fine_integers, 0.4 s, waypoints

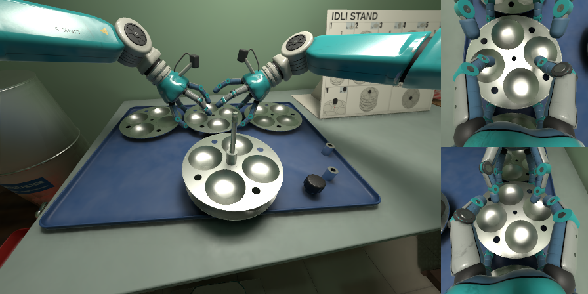R 557 -72 51, 1 79 -62, 71 -44 -55, 114, tips 0 -63 123, 64 0 123, 0 64 123, -63 0 123. L 559 15 38, -1 -60 -80, -72 -55 42, 86, tips 0 50 124, 49 0 123, 0 -50 123, -49 0 124. Base. Head -6 42. Camera 159 -9 257, 74 -8 -67, -10 -99 0
55651,-7246,5081,-20983,-8663,-4326,11423,0,-6349,12348,6382,0,12328,0,6414,12298,-6347,0,12301,55851,1527,3763,23196,-9908,3255,8585,0,4953,12361,4873,0,12314,0,-4971,12298,-4927,0,12353,0,0,0,-1044,7342

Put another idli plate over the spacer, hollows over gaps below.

55708,-6556,5185,-19907,-8212,-4774,11359,0,-6341,12352,6396,0,12355,0,6361,12339,-6377,0,12344,55840,719,3846,22227,-9498,3691,8530,0,4971,12360,4907,0,12314,0,-4911,12303,-4968,0,12401,1,0,-2,-1041,7340
